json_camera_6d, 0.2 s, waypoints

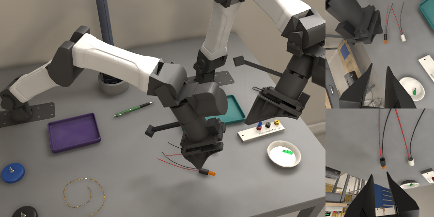R 91 132 872, 47 73 49, 23 -64 73, 30. L 212 26 831, -40 87 27, 41 -9 91, 33. Camera 776, 0 -70 -72
{"right": {"position": [0.091, 0.132, 0.872], "rotation": [-0.852, 0.231, 0.469, 0.231, -0.640, 0.733], "gripper": 0.030}, "left": {"position": [0.212, 0.026, 0.831], "rotation": [-0.817, -0.476, 0.324, 0.413, -0.091, 0.906], "gripper": 0.033}}

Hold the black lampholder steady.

{"right": {"position": [0.101, 0.150, 0.897], "rotation": [-0.853, 0.232, 0.468, 0.230, -0.638, 0.734], "gripper": 0.030}, "left": {"position": [0.212, 0.025, 0.831], "rotation": [-0.818, -0.476, 0.324, 0.412, -0.091, 0.907], "gripper": 0.033}}
